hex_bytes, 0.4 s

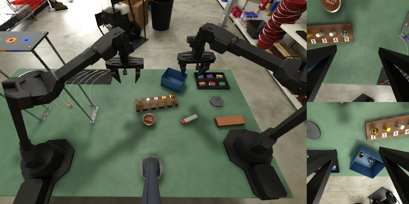R 177 427 459, 0 100 3, -100 0 -6, 66. L -118 433 425, -4 100 -6, -100 -4 -4, 66. Camera 1418, 0 82 57, 100 0 0

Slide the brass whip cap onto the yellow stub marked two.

7FC9A1AF381A8516D05D1A3599F8137F18027F2000
